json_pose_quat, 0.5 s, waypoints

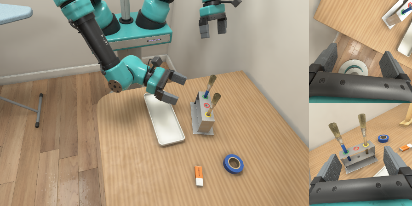R 676 36 926, 64 76 -12, 77 -64 1, 93. L 465 277 989, 54 7 -84, 26 -96 9, 94. Camera 1055 -198 1390, -58 23 -78, 31 95 5
{"right": {"position": [0.676, 0.036, 0.926], "rotation": [0.278, -0.679, -0.319, -0.600], "gripper": 0.093}, "left": {"position": [0.465, 0.277, 0.989], "rotation": [0.007, 0.949, 0.141, 0.282], "gripper": 0.094}}

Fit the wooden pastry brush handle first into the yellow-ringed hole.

{"right": {"position": [0.668, 0.032, 0.930], "rotation": [0.279, -0.678, -0.320, -0.600], "gripper": 0.094}}
